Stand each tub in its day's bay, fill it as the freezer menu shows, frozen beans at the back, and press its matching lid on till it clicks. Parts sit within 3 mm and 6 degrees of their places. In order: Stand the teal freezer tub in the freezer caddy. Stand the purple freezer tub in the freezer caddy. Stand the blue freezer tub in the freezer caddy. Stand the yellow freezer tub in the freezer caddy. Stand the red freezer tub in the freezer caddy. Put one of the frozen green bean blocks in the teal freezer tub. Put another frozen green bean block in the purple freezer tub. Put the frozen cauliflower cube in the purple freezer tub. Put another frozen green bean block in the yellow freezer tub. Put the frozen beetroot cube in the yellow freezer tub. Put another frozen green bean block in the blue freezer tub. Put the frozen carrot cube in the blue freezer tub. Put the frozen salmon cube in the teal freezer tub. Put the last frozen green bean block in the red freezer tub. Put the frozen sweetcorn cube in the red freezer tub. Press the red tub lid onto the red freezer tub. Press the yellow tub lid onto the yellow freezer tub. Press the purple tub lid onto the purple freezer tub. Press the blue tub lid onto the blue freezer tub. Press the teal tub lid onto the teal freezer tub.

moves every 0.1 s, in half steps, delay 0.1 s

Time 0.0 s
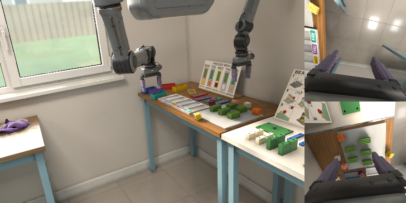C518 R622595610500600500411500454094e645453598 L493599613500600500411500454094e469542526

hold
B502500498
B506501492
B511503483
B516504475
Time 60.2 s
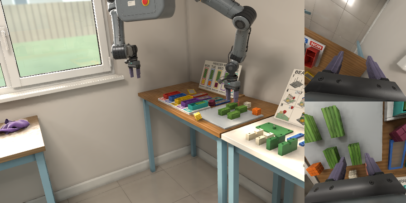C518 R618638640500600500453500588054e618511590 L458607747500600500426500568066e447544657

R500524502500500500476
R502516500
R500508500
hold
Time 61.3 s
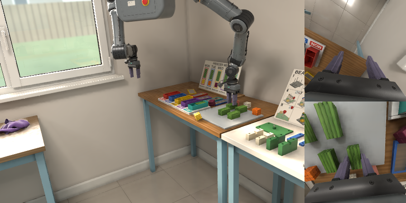C518 R618642640500600500453500588034e617514592 L458607747500600500426500568066e447544657

R488454508
R464440524
R434438544500502500500
R412456558
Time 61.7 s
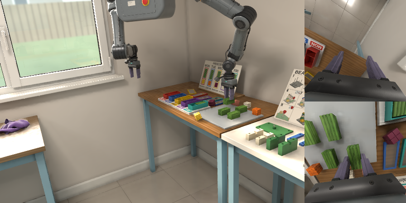C518 R612631644500600500453500588034e619510589 L458607747500600500426500568066e447544657

R402480563e484536534
R398494567e476548546
R398498567e466554550
R400500565500502500500e460554554
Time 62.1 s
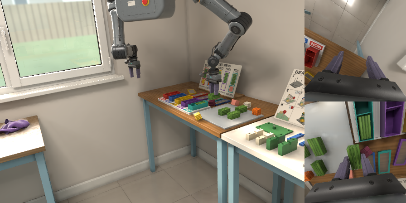C518 R588627660500600500454500589034e613520598 L458606747500600500426500568066e447544657

R402502563e456552558
R408504560
R416506556
R436512542
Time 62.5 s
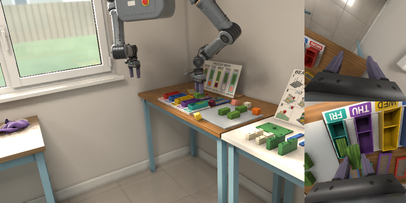C518 R569627672500600500455500589034e606528607 L458607747500600500426500568066e447543657

R456514528
R478510514
hold
hold
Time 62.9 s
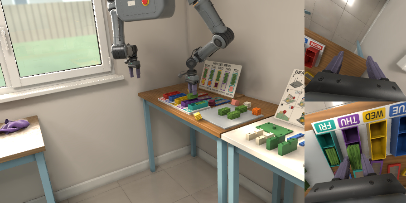C518 R561630677500600500455500589034e598534614 L458607747500600500426500568066e447543657

hold
R504514498
R506530498
R504538500
